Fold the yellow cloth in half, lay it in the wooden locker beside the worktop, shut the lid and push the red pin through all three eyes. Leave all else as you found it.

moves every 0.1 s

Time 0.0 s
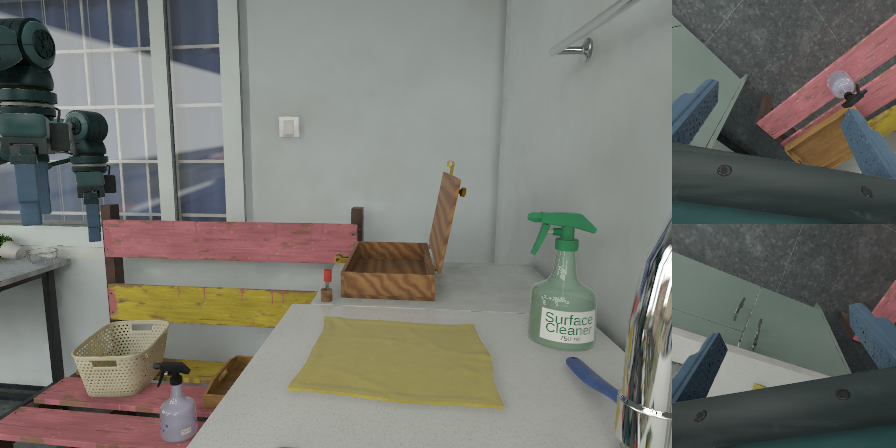C508 R402518403500600500454500589110e392484331 L379540483500600499455501589110e306500496

hold
R500498500 L500498500
R500494500e500494500 L500494500e500494500
R500489500e500488500 L500489500e500488500
R500484500e500482500 L500484500e500483500
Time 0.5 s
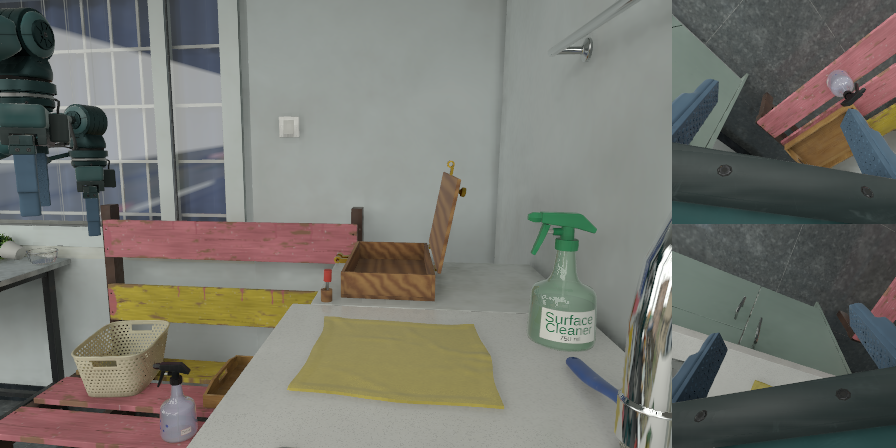C508 R402515403500600500454500589110e392482331 L379537483500600500455501589110e306497496

R500479500e500480500 L500479500e500480500
R500474500e500479501 L500474500e501478499
R500475500e500479501 L500475500e501479499
R500478500e500479501 L500478500e500479500
R500481500e500479500 L500481500e500480500
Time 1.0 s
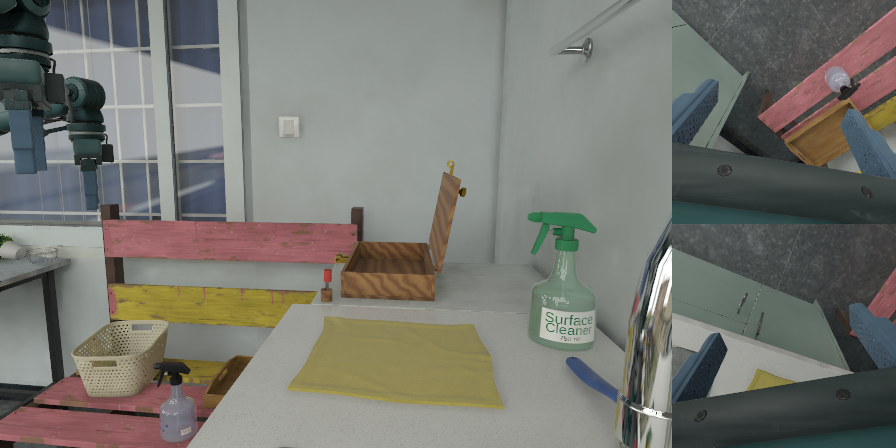C508 R402502403500600500454500589110e392470331 L379524483500600500455501589110e306486496

R500480500e500479500 L500480500e500479500
R500479500e500479500 L500479500e500479500
R500478500e500479500 L500478500e500479500
R500481500e500480500 L500480500e500480500
R500480500e500480500 L500480500e500480500
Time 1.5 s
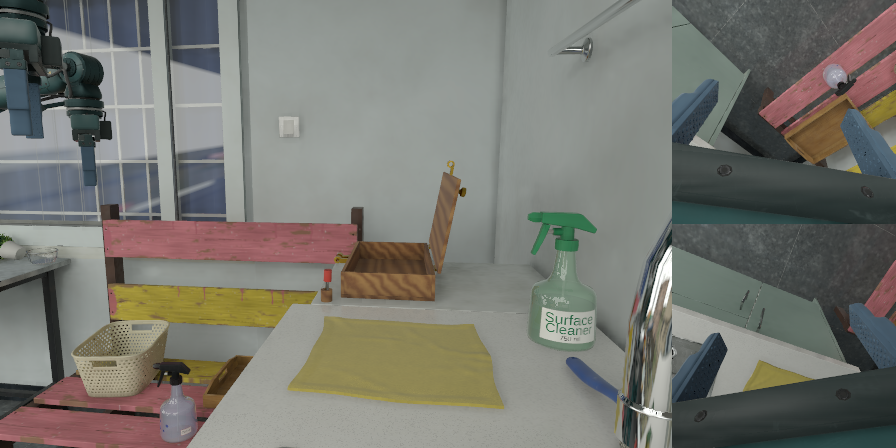C508 R402492403500600500454500589110e392459331 L379513483500600500455501589110e306475496

R500479500e500480500 L500480500e500479500
R500480500e500480500 L500480500e500480500
R500481500e500480500 L500480500e500480500
R500481500e500480500 L500481500e500480500
R500480500e500480500 L500480500e500480500
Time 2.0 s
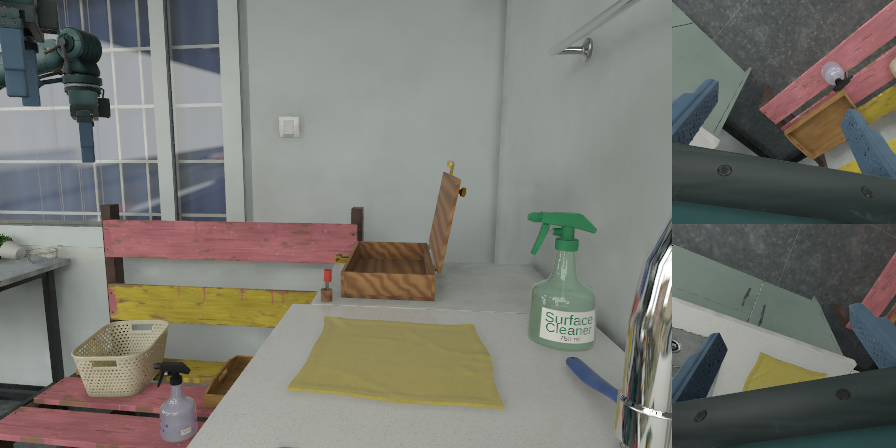C508 R402480403500600500454500589110e392448331 L379501483500600500455501589110e306463496

R500480500e500480500 L500480500e500480500
R500480500e500480500 L500481500e500480500
R500482500e501480499 L500483500e500481501
R500487500e501481498 L500487500e499482502
R500493500e501488499 L500492500e499488501
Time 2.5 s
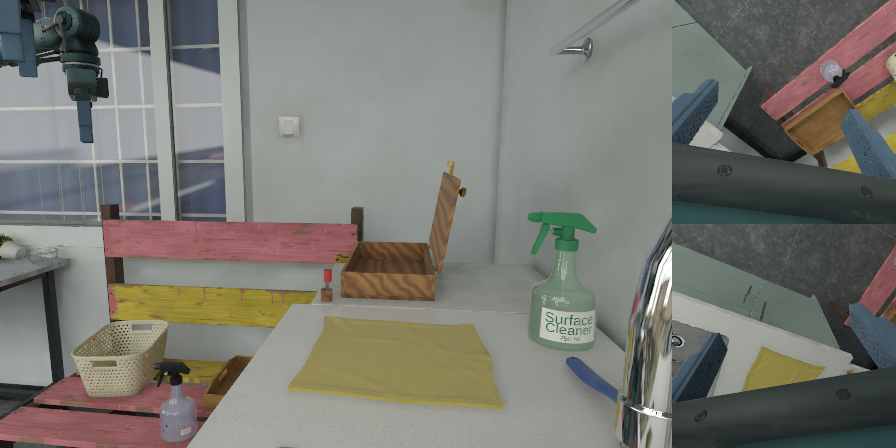C508 R402471403500600501454500589110e392437331 L379492483500600499455501589110e306453496

hold
hold
hold
hold
B501501499
B506504494
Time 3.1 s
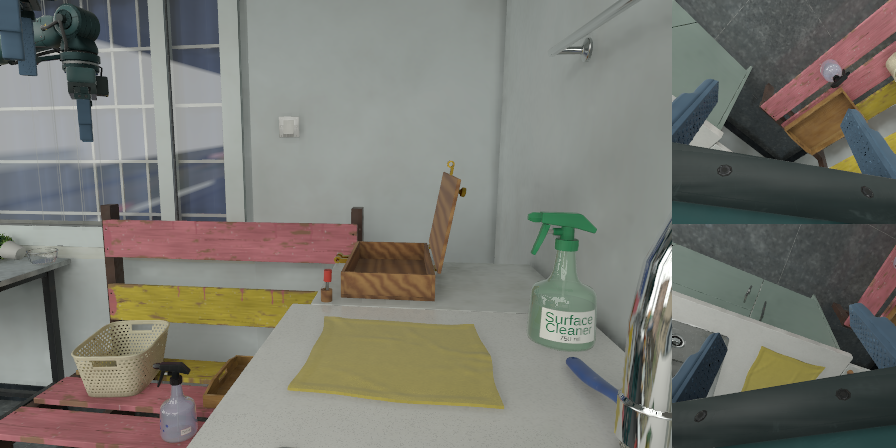C508 R402470403500600500454500589110e392436331 L379492483500600500455501589110e306452496

B514508487
B522513480
B529517473
B537521466
B543524460
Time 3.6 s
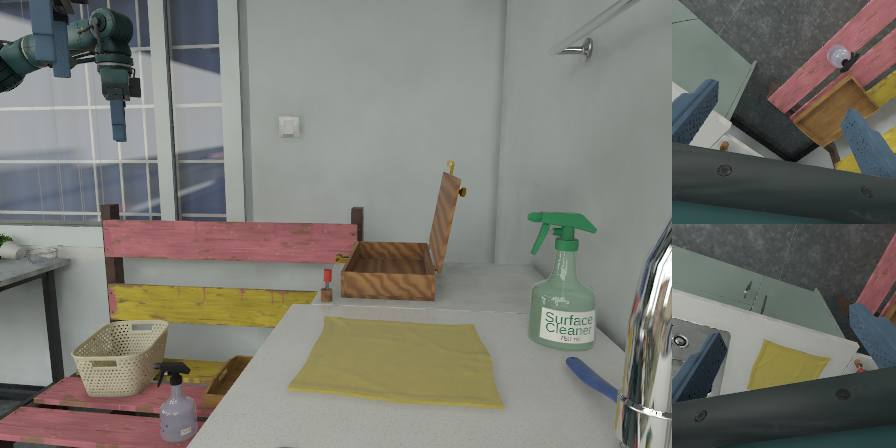C508 R410470407500600500461500592110e396436337 L393492489500600500461501592110e324452509

B549527455
B553529451
B557531448
R501500500 B559533445
B560533444
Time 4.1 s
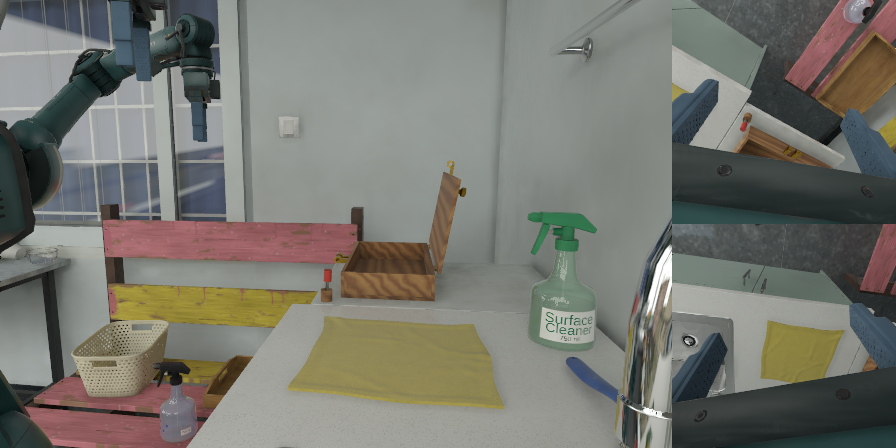C508 R435470416500600501480500598110e406436350 L435492500500600499481501598110e368452532

B560532445
B559531447
B557531447
B553530450
B548527455
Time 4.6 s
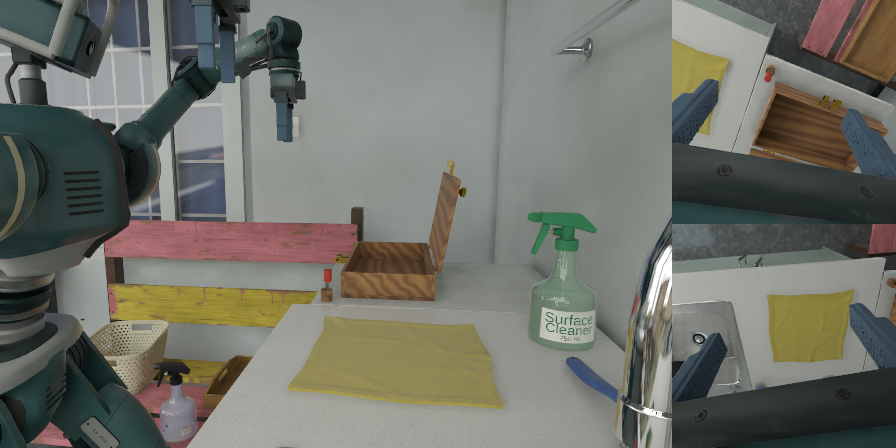C508 R462470420500600500500500600110e420436361 L479492502500600499501501600110e420452547

B543524461
B537521465
B530517472
B522513479
B514509486
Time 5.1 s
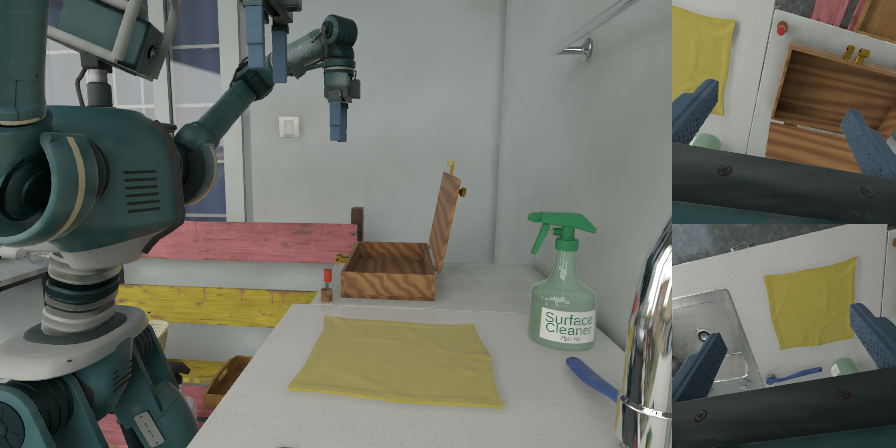C508 R478470420500600500512500599110e429436366 L504492500500600499513501599110e452452551

B506504494
hold
hold
hold
hold
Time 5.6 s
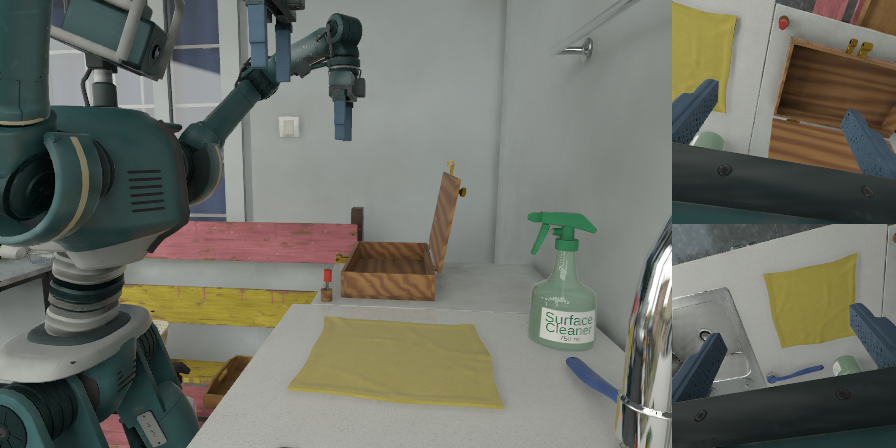C508 R479470420500600500514500599110e430436367 L506492499500600499514501599110e454452551

R502508499500504500500 L500506498500496500500e504504502
R502518497500509500460 L499514494500491500460e508509504
R504534494500516500460e505509486 L498527488500484500460e513514504
R506548491500524500460e512516478 L498537482500478500460e513511501
R508561489500530500460e513517479 L498547478500472500460e515511498
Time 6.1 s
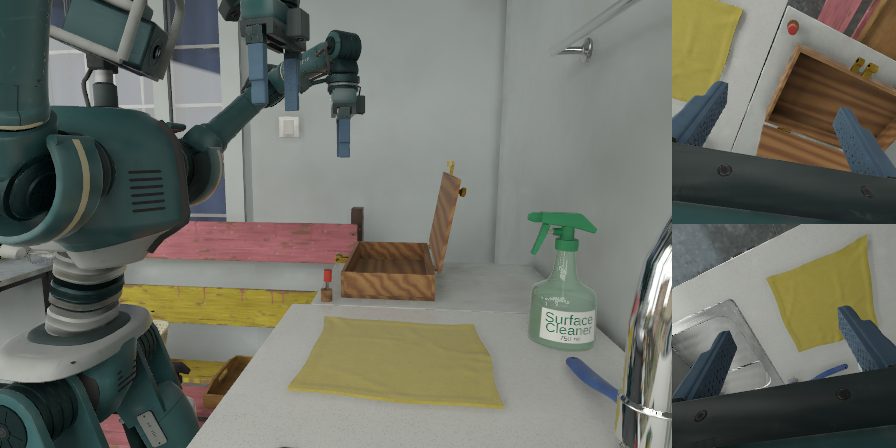C508 R481481418500600500532500595091e432440361 L506501495500600499496501600095e459456553

R509568488500533500460e515518480 L496552476500468500460e517510494
R508569489500534500460 L495554475500467500460e516505489
R508569489500535500467e514514491 L496554475500467499464e519506485
R508571488500535500500e519519491 L496555475500466499500e523511483
R509570487500535499500e524524490 L497554475499466500500e526515482
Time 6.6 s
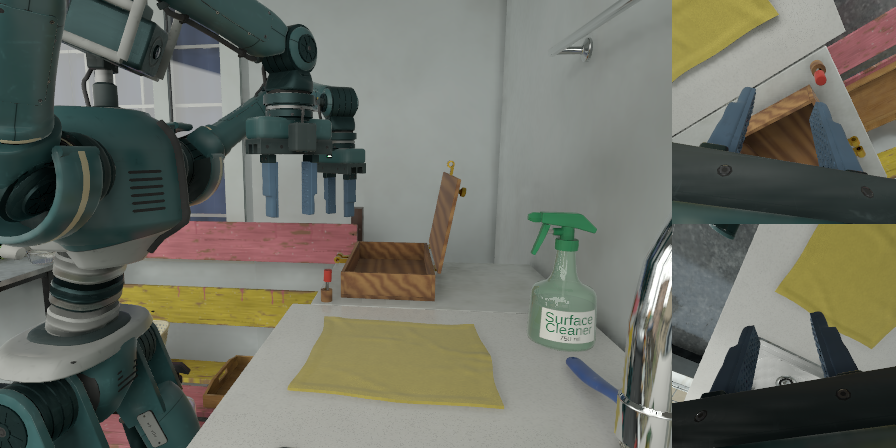C508 R486523411500600500585500552042e441449354 L503532480500600500435500576045e470461546

R509570487500535499500e528533487 L496554475499466500500e527517479
R508569488500534500500e530542485 L496554476500467499500e526516474
R507564489500531500500e527547485 L497550478500470499500e525520476
R507554491500527499500e521544487 L497542480499474499500e521520478
R505538494500520499500e513530493 L498529486499481499500
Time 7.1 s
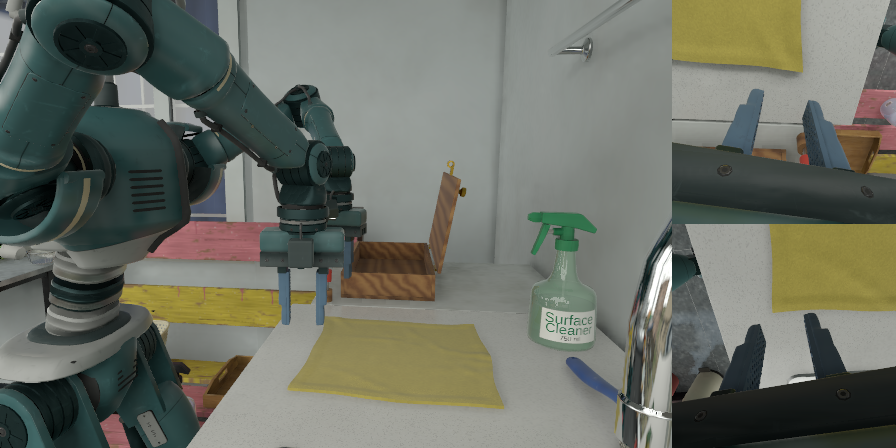C508 R490558405499600500600501495036e455471347 L501560468500600500404500529036e483471533

R503523496500513499500 L499518492500488500500
R501511498 L499508496500494500500
hold
hold
hold
hold
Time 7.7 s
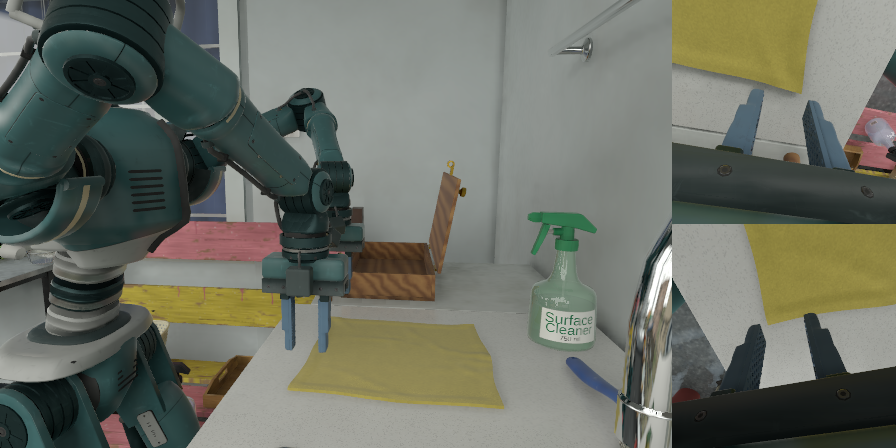C508 R491564404500600500599500483036e457475347 L500565466500600500402500518036e486472529

R500505499 L500506500
R499512499e503512497 L499513499
R497522498499500501500e506521496 L498522498e508518499
R496528498e507522498 L497528498500499500500e510524499
R498526499e506521497 L498527499e508520498
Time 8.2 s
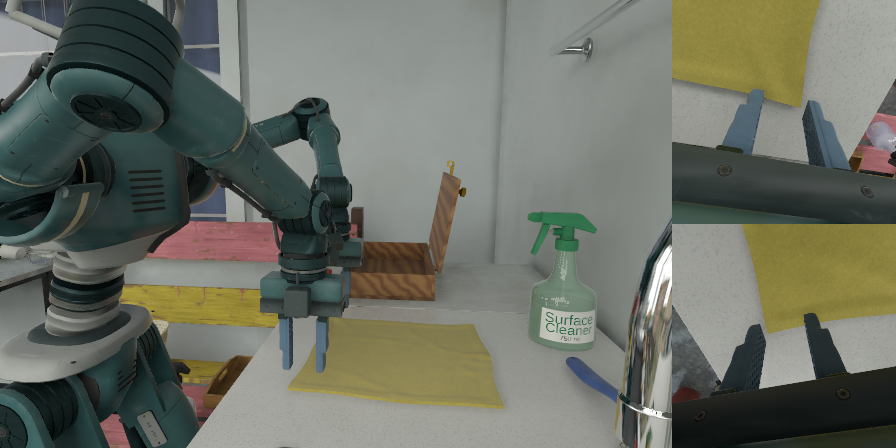C508 R490571403499600499599501483036e459482346 L499572465500600500402500518036e489479528

R499520499e503521496 L499521500e506517499
R499513499 L500513500e504516501
R499508499 L500507500e502512504
R499508499 L500505500
R499508499
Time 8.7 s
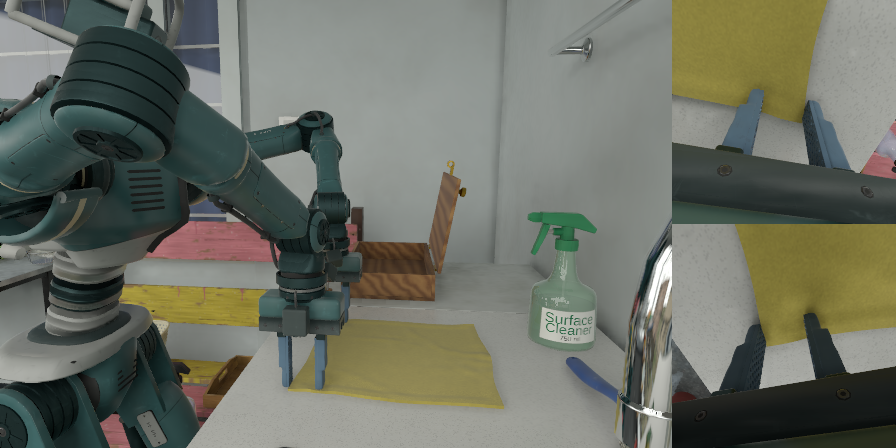C508 R490578403501600499599499483036e460487344 L499579465501600500401501517036e490485529

hold
hold
R499505499500500501490 L500504500500500501490
R499503499500500501490 L500503500500500501490
R499502499500500502490 L500503500500500501490
R499503500500500502490 L499503501500500501490
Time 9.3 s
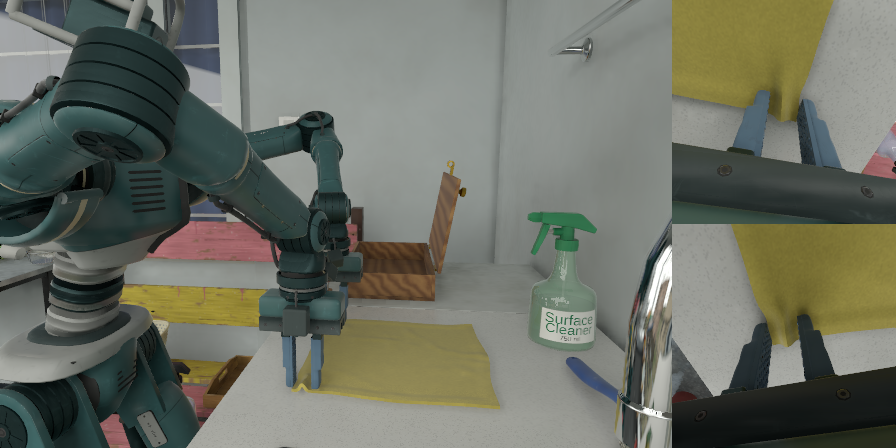C508 R490577403500600499599500483025e460487344 L499579465500600500401501517026e490486529

R499503500500500501490 L499503501500500501490
R499503500500500501493 L499503501500500501491
R499503499
hold
R499503500500500501494 L499503501501500500494
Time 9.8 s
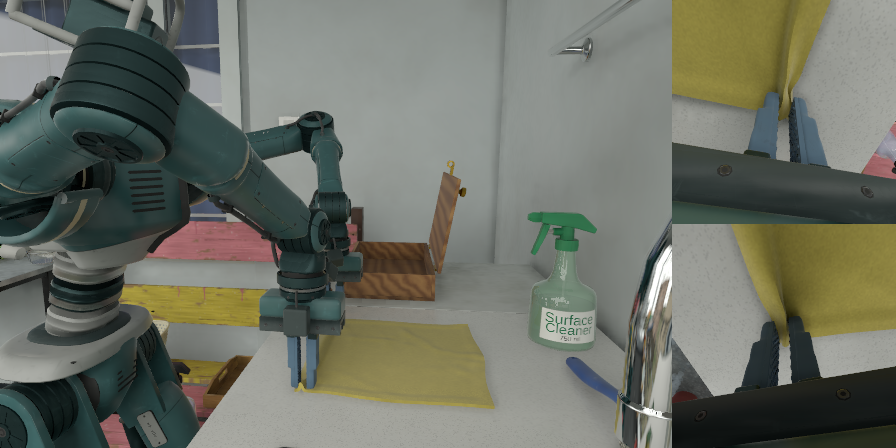C508 R490577403500600500599500483007e460487344 L499579465500600499401501517009e490486529

R499503500500500501494 L499503501501500500494
hold
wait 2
R499503499500500500490
hold
hold
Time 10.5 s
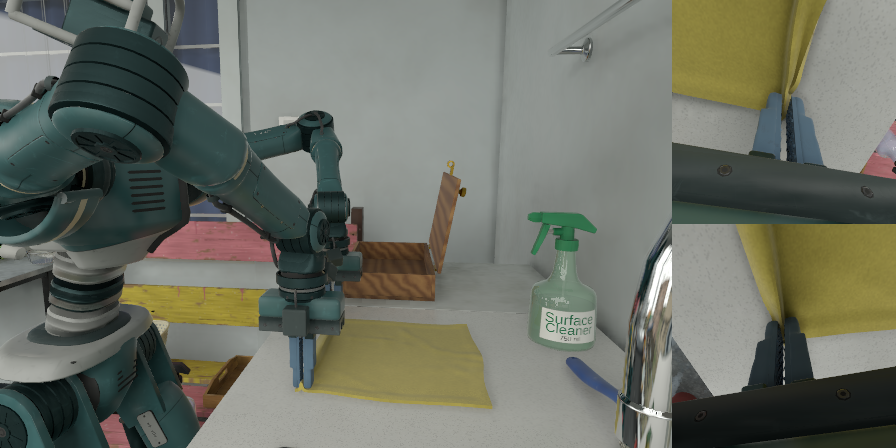C508 R490577403500600500599500483004e460487344 L499579465501600500401501517007e490485529

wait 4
R501499499 L500500500
R503493499 L502494500
R507482499 L507484499
R512472499 L512473498500500500490
R519466498 L518466496
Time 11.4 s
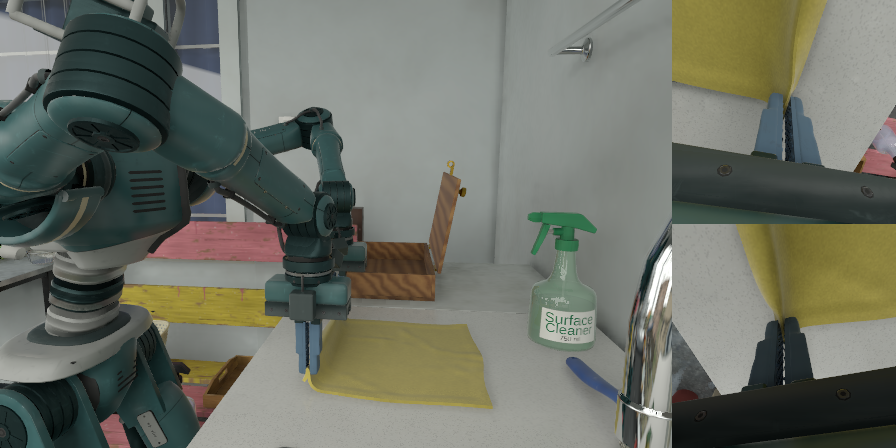C508 R492572403500600500599500483004e459484344 L501574464500600500401500517005e489483530

R526465497 L524464494
R533469496499500499500 L532468492
R539475495499500498500 L539474491500500498500
R543483495499500497500 L543483491499500496500e503496485
R546491494499500495500 L545490490499501495500
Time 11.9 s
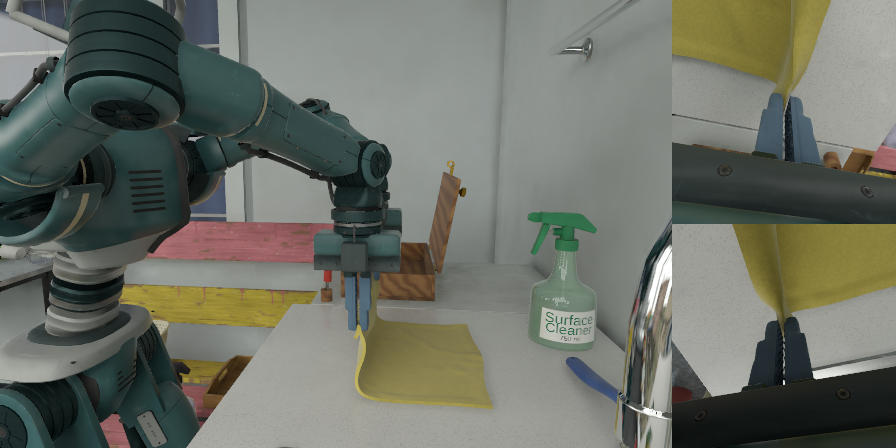C508 R512555401502600499599498483004e461480348 L521557460503600499401503517004e489479526

R546502493499500494500e513505516 L547500491499500494500
R545510492499500494500e514509516 L546510491499500494500
R541518492499500494500 L541518493499500495500
R535524493499500495500 L535523494499500495500
R527527495 L529526495499500496500
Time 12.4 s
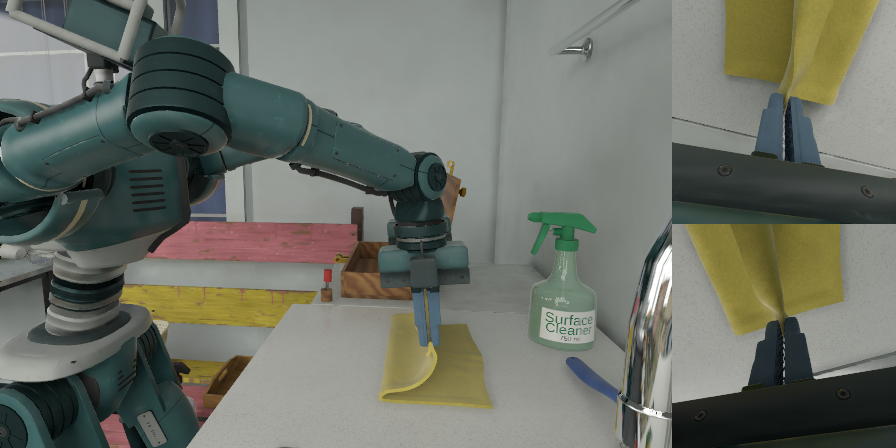C508 R534561397511599498598489483004e469487357 L543562456511599498402512517004e494486515

R522526496499500498500 L523526496
R516522496 L516521498
R510516497 L510515498
R505508499 L505508499
R501503500500500499536 L502504500500500499536
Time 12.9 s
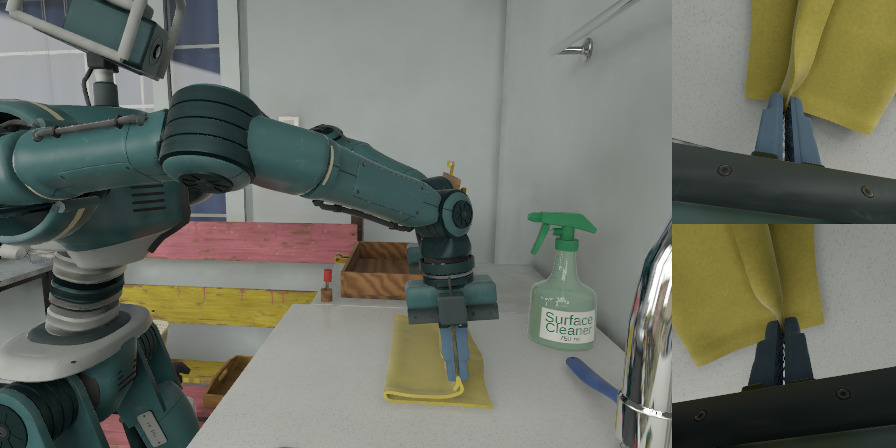C508 R542571395512599497598487483004e473495362 L551572455513599498402513517004e495495509

R500501500
R501501500 L500501500
R503503500500500498500 L503503499500500499500
R506504499500500497500 L507504499499500497500
R512503497499500495500 L513503498499500494500
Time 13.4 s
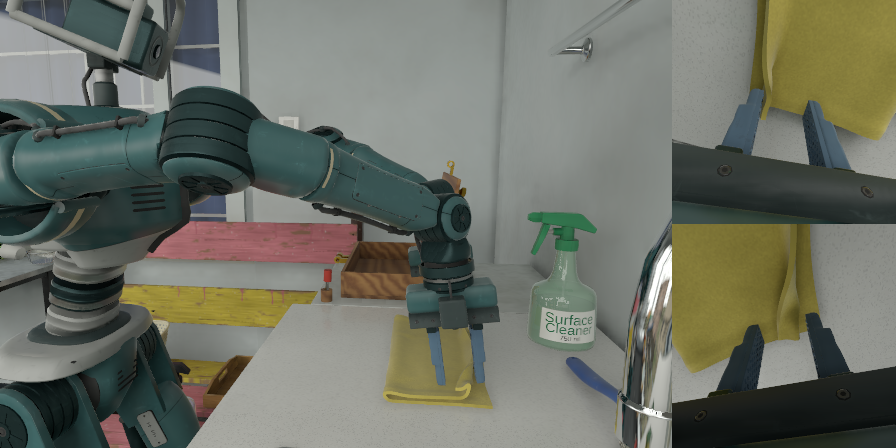C508 R543572395515599497597484483040e473495361 L553573454516599497403516517040e495496508

R517500497499500492500 L517500497499500492500
R515493498499500493500 L515493497499500493500
R509485498499500496500 L508485499499500496500
R495479502500500499500 L494480501500500500500
R479479504500500503500 L478479504501500503500
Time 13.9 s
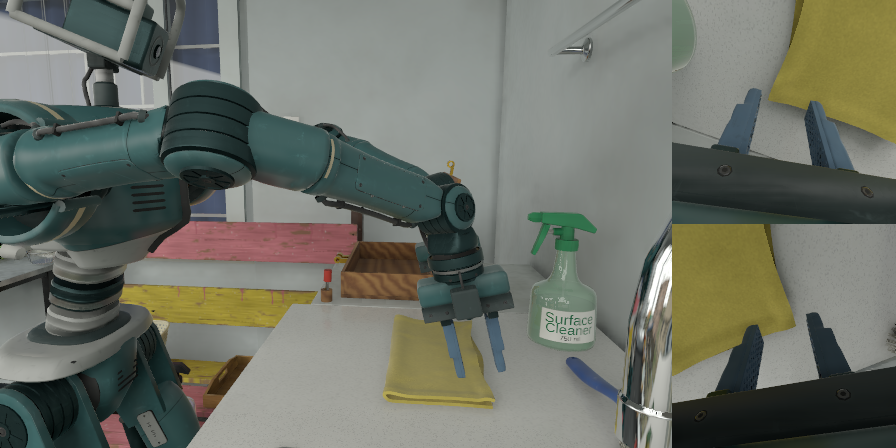C508 R549568394524597495595475483040e472493361 L559569454525597496405525516040e495493509

R463485506501500506500e488480484 L463485506501500505500
R454492508501500506500e486481482 L454492508501500506500
R452497509501500506500e486486482 L453497509501500506500
R456499508501500506500e488490485 L457499508501500506500
R468500506501500505500 L468501506501500505500
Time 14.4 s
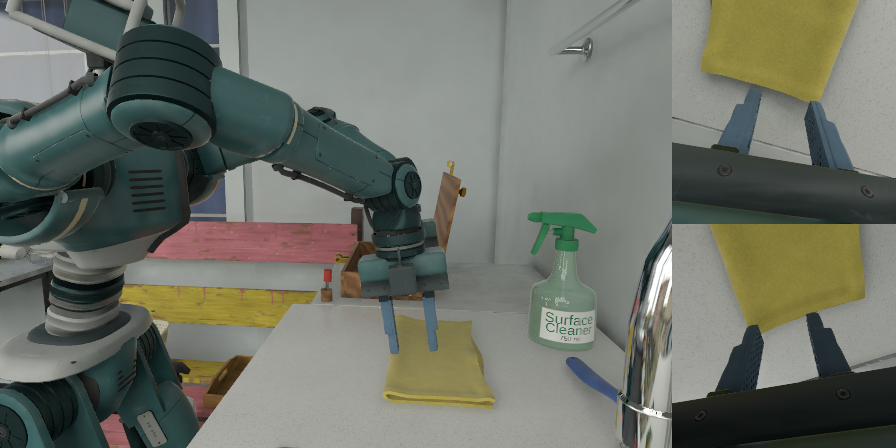C508 R528562398515599497597484483040e465484352 L537563457516599497403516517040e492484521

R481500503 L480501504
R492501501 L491501502
R497501500500500501500 L497501500500500501500
hold
hold
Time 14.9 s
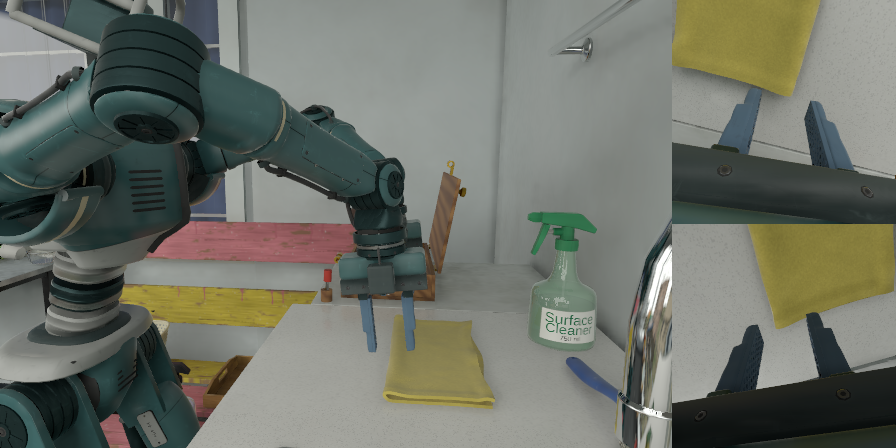C508 R520562399512599497598488483040e464483350 L530563458512599498402513517040e491483523

R501506500 L501506499e501500496
R502513498 L503513499
R502521496 L504521498500500501500
R502527496501499500500 L504528498
R502527497 L503527498
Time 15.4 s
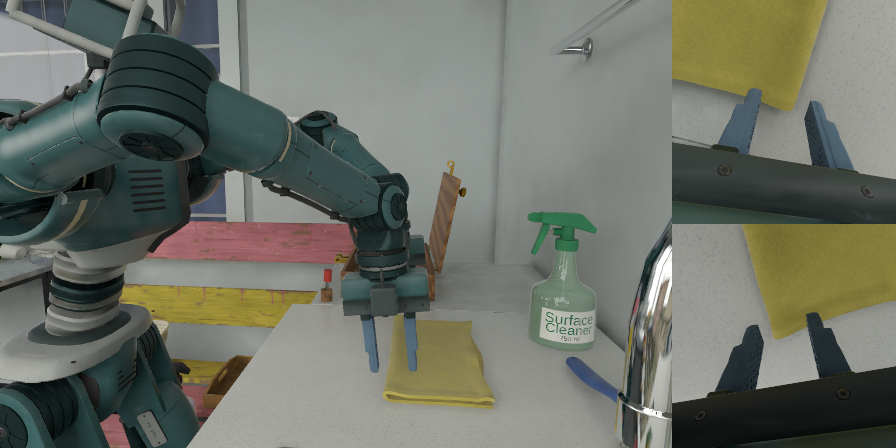C508 R521571398512599498598488484040e465487350 L531572457511599498402511517040e493487520

R501523498 L502522499
R500514500 L501514500
R500508500 L500509500
R500504500 L500504500
R500503500500500500488 L500502500501500500488
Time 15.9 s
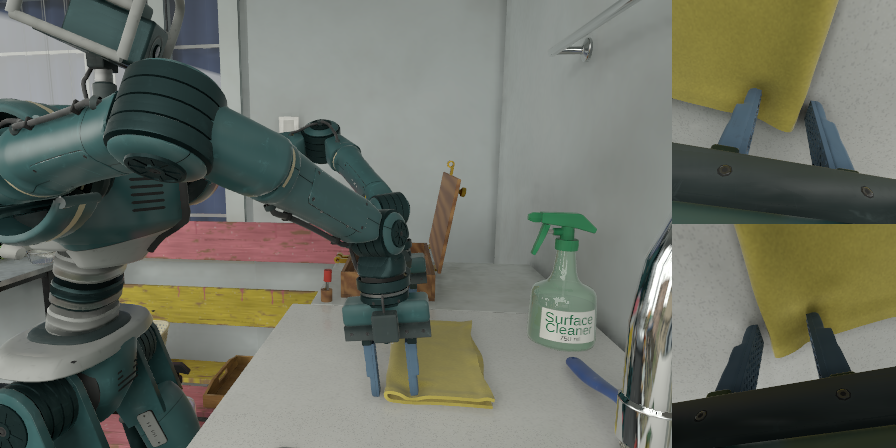C508 R522577397512599498598488484040e466491351 L531579457512599498402512517040e494491518

R502503500 L502502500
R504503499500500501476 L504502499500500501479
R505503499 L505502499
R504503499500500501490 L504502500500500501490
R503503499500500501492 L504503500500500500492
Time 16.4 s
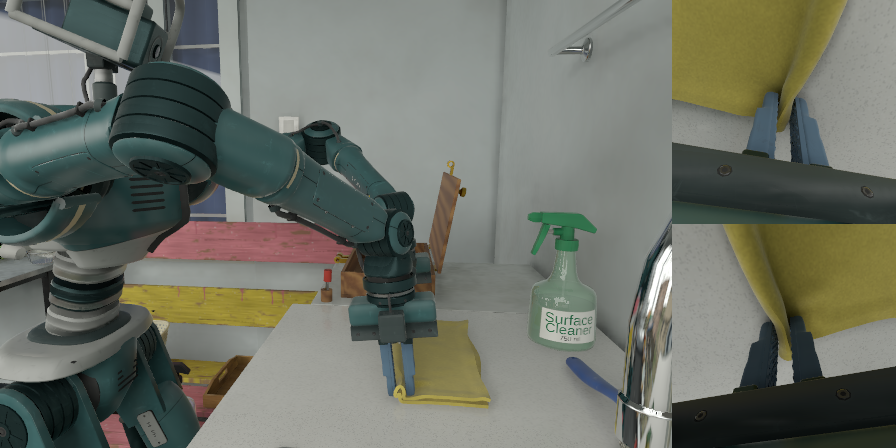C508 R524577397512599498598488484013e467492352 L534579457512599498402512517011e494492517

R503504499500500501494 L504503500500500500494
R502504499500500501495 L503503500500500500495
hold
hold
R501500499 L501499500
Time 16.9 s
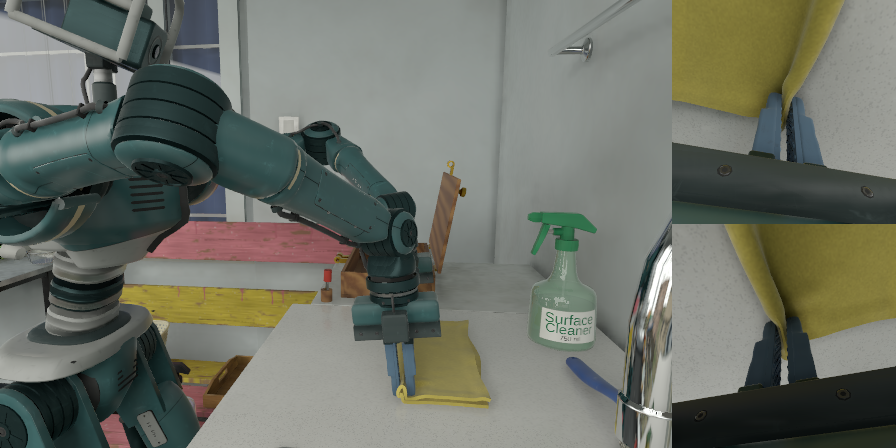C508 R525577397512599498598488484008e467492352 L534579457512599498402512517007e494492517

R502494500 L501493500
R502484500 L502483499
R502472501 L501472499
R500462501e494479499 L500462499
R499456502e492476499 L498456499e494476503
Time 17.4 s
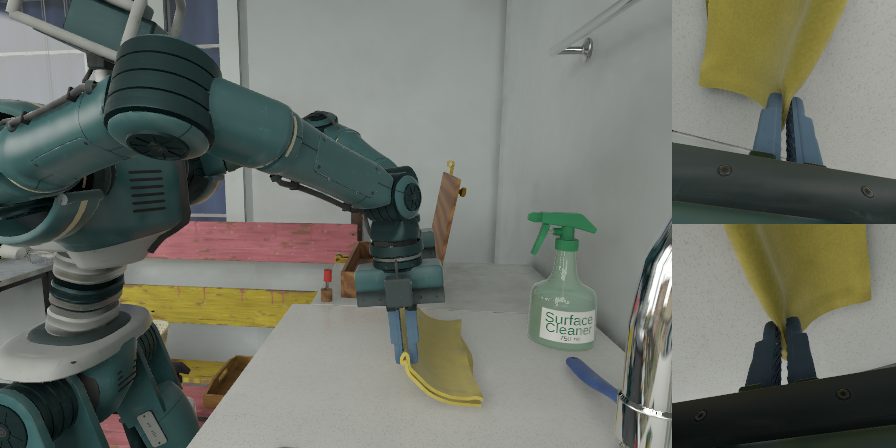C508 R525566397511599498598489484007e465486352 L535567456512599498402512517006e493487519

R496450502e490475497 L495449500e492472504
R494446501e488474496 L492444501501500501500e490472506
R492444501 L491442501e489474506
R491445502 L490444501e488475505
R492448502 L491448501e488477504
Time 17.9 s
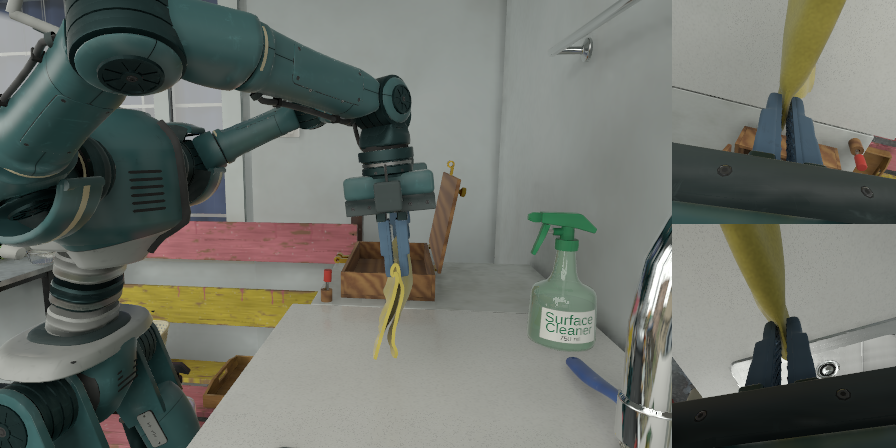C508 R521534398512599498598488484007e459473350 L531534456512599498402512517006e487472522

R493455501500501500500 L492454501e489480503
R495468501 L494467501
R497481501 L497480501
R499492500 L499492500
R500498500 L500498500
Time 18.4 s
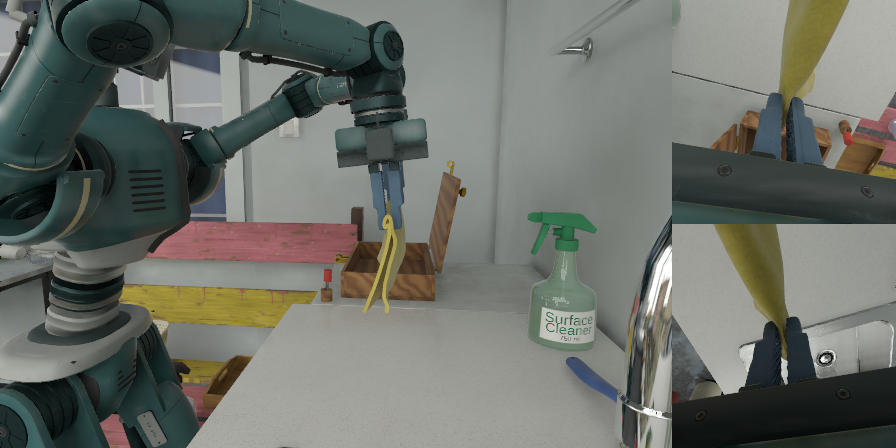C508 R519521399512599498598488483007e456467351 L529521457511599498402511517006e484465522

hold
hold
hold
hold
B499500501
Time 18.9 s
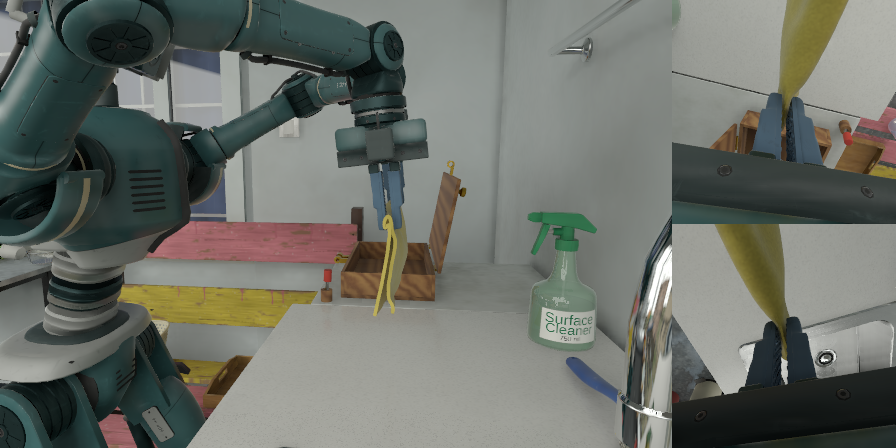C508 R519521399511599498598488483007e456467351 L529521457511599499402511517006e484465522

B499502508
B498506522
B496512538
L500500502499500500500 B493516552
B492519562
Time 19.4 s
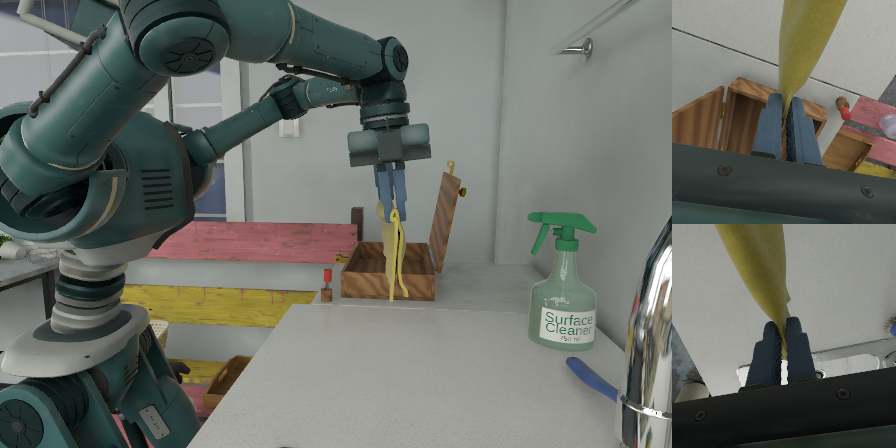C508 R523521421511599500599489496007e465467362 L525522480511599500401511504006e475465536

B491520566
B491520566
B492518563
L500500500 B494515552
B495512540
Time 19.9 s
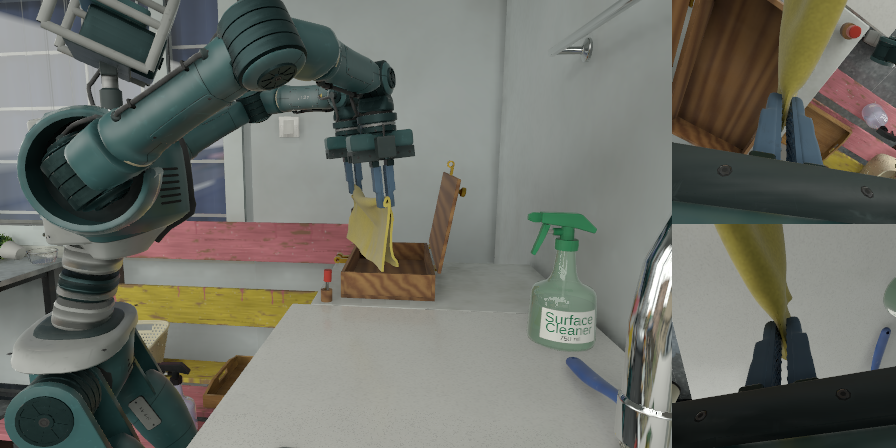C508 R523521460511599502598488519007e480467391 L512521518511599502402512482006e449465562

B497507524
hold
hold
B500500500
hold
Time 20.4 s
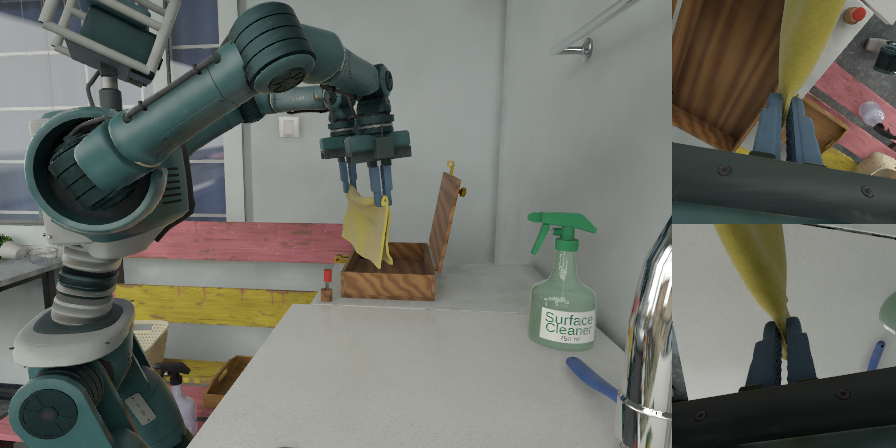C508 R523521464511599503597488521007e482467396 L510522522511599503403511479006e444465566

hold
hold
hold
hold
hold
